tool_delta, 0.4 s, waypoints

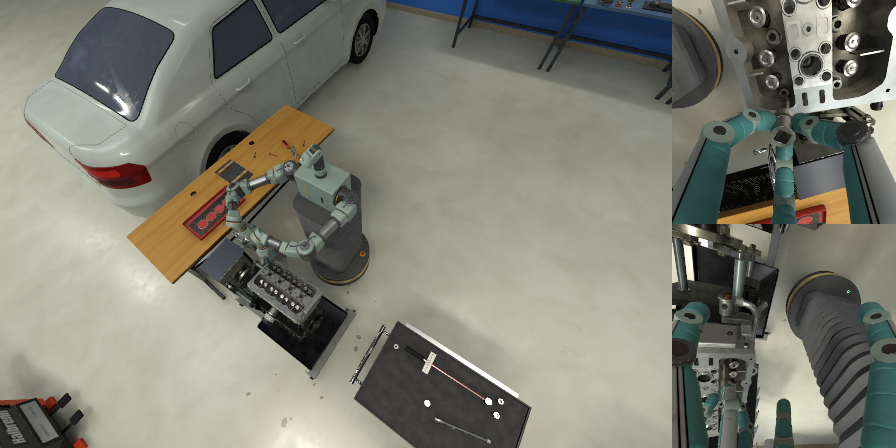R -629 1490 775, 14 99 6, 75 -14 65, 142, tips 0 -82 147, 71 41 147, -71 41 147. L -544 1528 646, -10 98 -14, -25 -16 -96, 17, tips 0 16 145, 15 -8 146, -14 -8 146. Base. Camera 2515, -7 87 49, 100 9 0

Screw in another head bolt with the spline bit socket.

R500500500500500500500t500501501i499500500m501500500 L546517472500500500485t500487494i481512488m518508490 B500500500
